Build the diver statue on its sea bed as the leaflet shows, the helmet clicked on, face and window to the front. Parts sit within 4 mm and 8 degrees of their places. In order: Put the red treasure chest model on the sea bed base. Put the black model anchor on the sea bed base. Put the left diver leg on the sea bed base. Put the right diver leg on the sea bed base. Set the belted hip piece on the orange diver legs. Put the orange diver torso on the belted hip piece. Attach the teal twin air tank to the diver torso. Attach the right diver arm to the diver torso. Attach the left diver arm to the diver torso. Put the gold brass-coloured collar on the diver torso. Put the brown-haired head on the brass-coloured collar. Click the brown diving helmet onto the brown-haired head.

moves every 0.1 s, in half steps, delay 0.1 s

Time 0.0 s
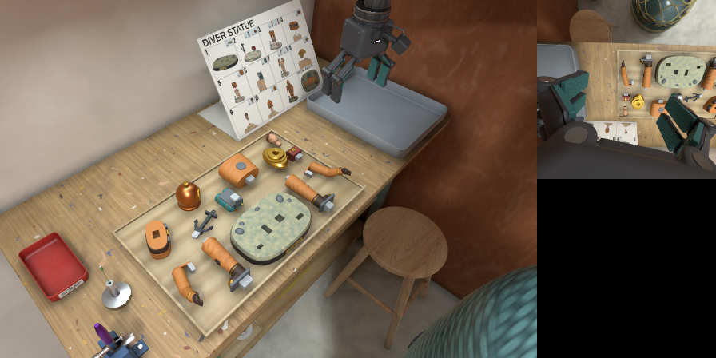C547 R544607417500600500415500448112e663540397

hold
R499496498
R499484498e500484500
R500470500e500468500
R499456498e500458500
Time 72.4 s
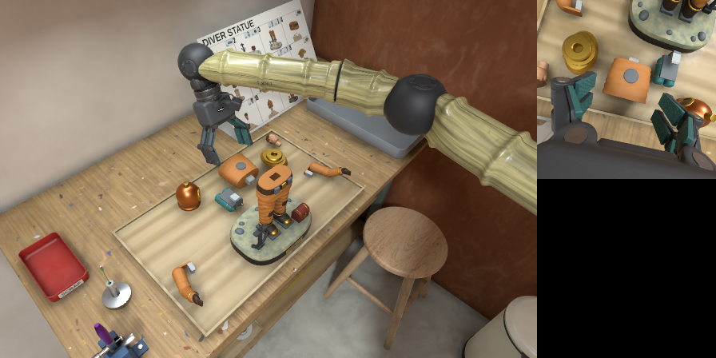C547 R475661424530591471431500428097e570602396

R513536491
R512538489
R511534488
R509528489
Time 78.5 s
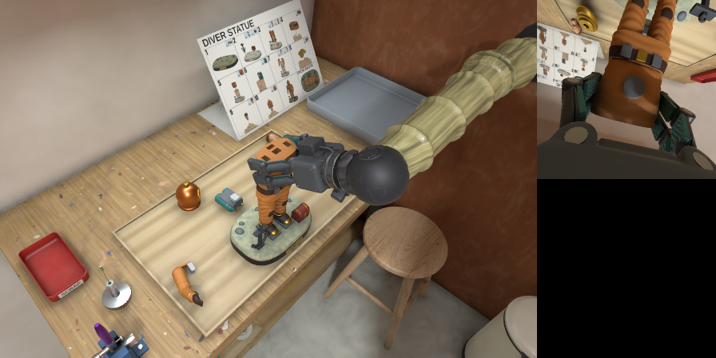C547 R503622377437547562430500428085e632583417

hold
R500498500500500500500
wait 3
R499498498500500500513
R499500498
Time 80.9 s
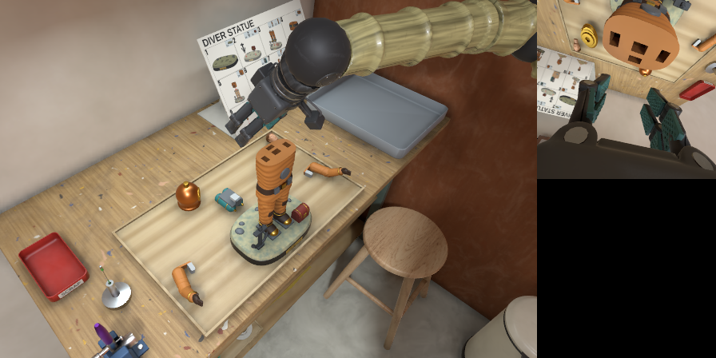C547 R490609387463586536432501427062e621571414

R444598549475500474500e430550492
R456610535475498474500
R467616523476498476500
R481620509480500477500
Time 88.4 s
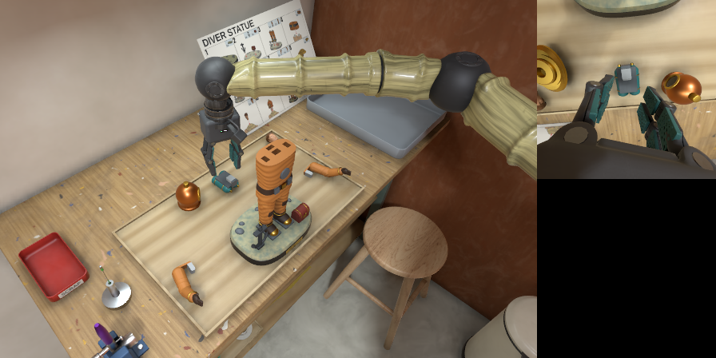C547 R472658413500600500407500464051e593595409

R510478494500564500495e511492504
R511482491498564501500e512492505
R514482488498562501495
R515484487500562500500
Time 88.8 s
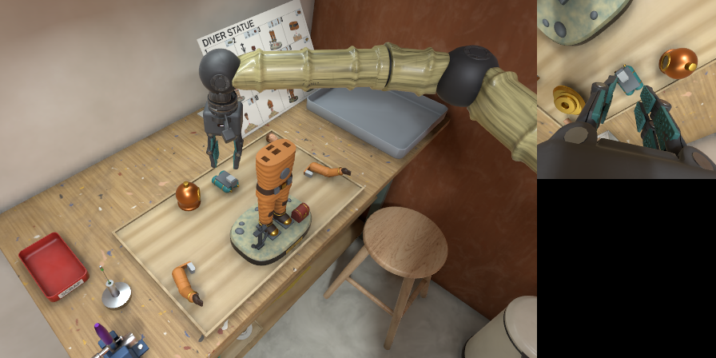C547 R474654412499600501400499505041e596593410

R515490487500564500495
R512492487498566501500
R514494485498566501500
R514500485500564500500
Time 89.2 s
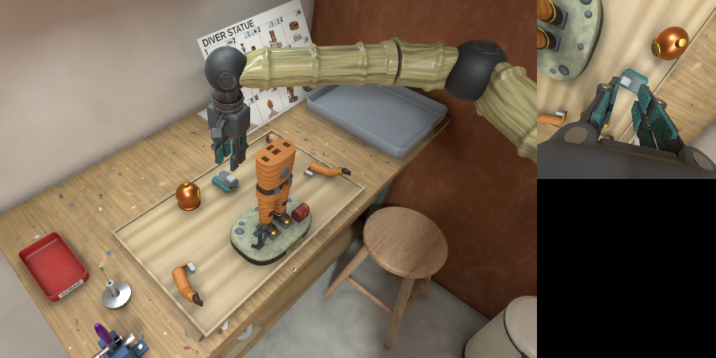C547 R478651409498600501414498551031e599591411

R514504485500564500500
R514506485498564501500e515506505
R514506485498564501497
R512510487498564501500
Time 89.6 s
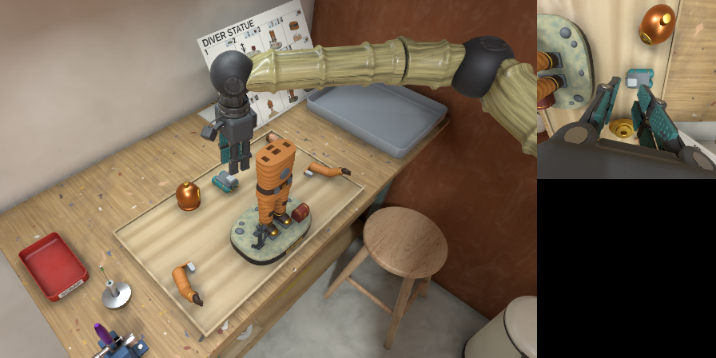C547 R481651406498600502448498585030e602590412

R509510486498564501500
R509514489498564501500
R508516491500564503500
R506520492500564503500e508508503
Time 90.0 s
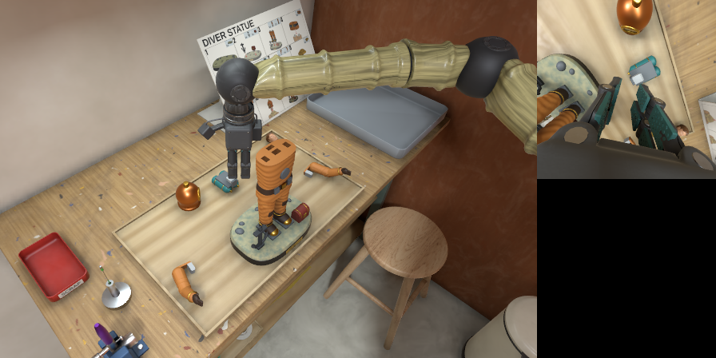C547 R483654403498600501500499600027e605590413

R505520490498564501500e501512502
R503522492498564501500e501512502
R502522496498558501500
R500516497498544501500
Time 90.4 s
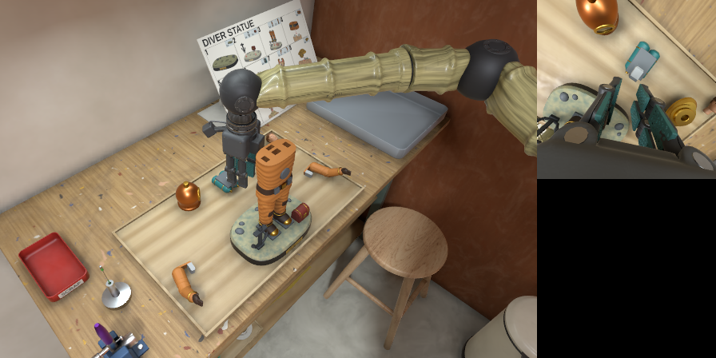C547 R484658402497600502546499589028e606592413

R499514498500530500500
R499506498500514500500
R499500498500504500500
hold
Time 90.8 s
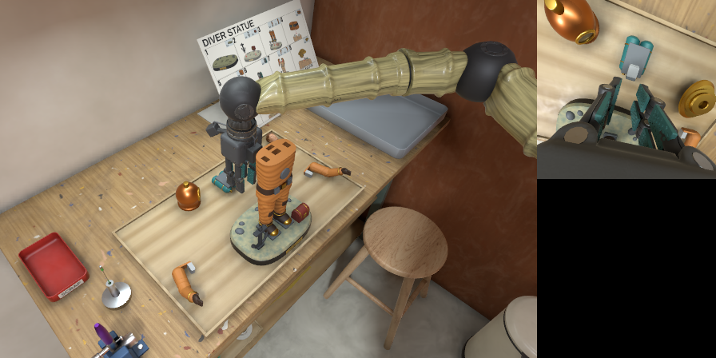C547 R484661401497600502566500575028e605593413

R500498500
hold
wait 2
R500506500
R498516501
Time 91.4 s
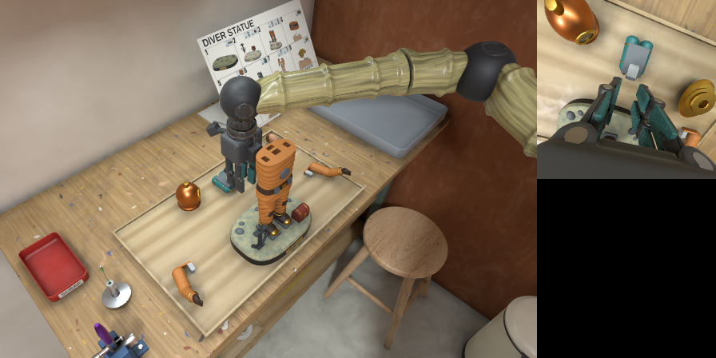C547 R484661401497600502566500575028e605593413

R498528501
R497534500
R499528498
R500518500
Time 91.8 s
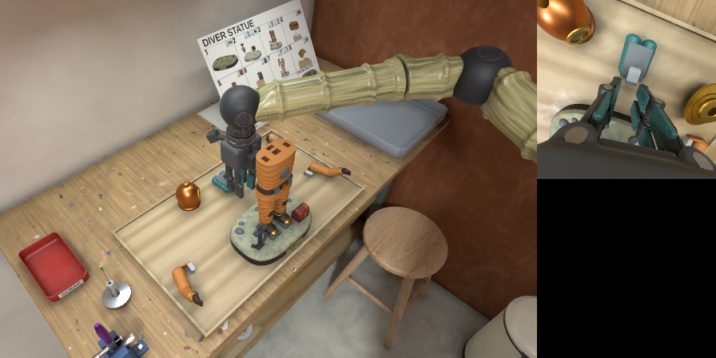C547 R484667402497600502566500575028e604595413

R500508500
hold
hold
R502498499501500502473
hold
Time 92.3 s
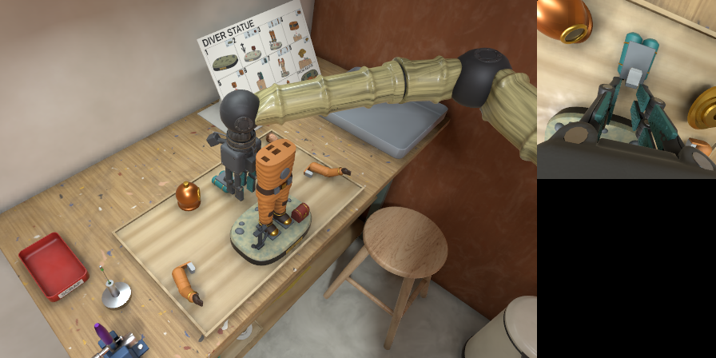C547 R484669402497600502566500575028e604596413

R500500500
hold
hold
hold
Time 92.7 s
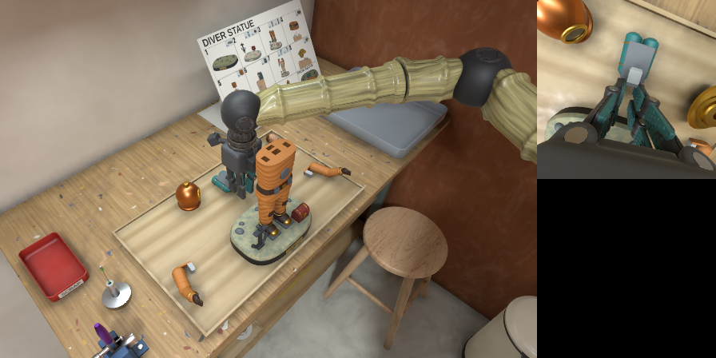C547 R484669402497600503566500575015e605596413

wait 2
R499488498
R499474498500498500500
R500452500501492502500
R500436500505486503500e511472501
R497422503512472508500e518468503
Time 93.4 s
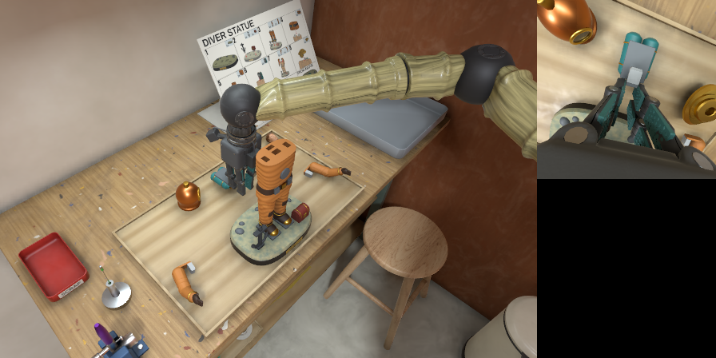C547 R484664402496600503564500576015e605593413

R497418503518458511500
R498416504522450513500
R500422503526448512500
R500422500529446509500
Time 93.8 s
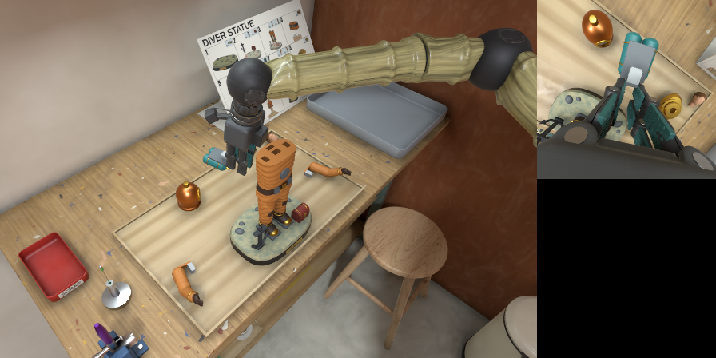C547 R484647403486598513541494591015e610585414

R502424496531446508500
R503428495532450506500e534472502
R505432493532452504500e533472501
R505436493534452502500
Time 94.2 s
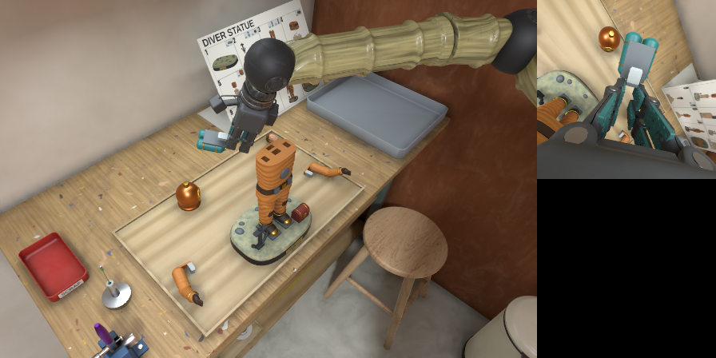C547 R484632403474593525508476597015e617577414

R506436492535452501500
R508438488540454500500
R509440486541454499500
R511444485541456496500
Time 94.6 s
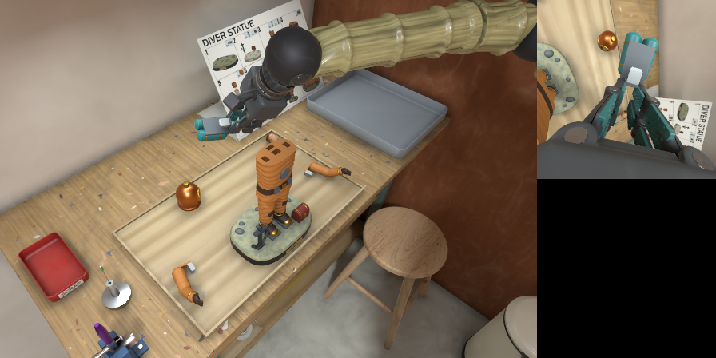C547 R485618401461584537475452584015e624569413

R511448485543458494500e526474496
R511450482544460493500
R511456482546462492500
R513458481549464492500
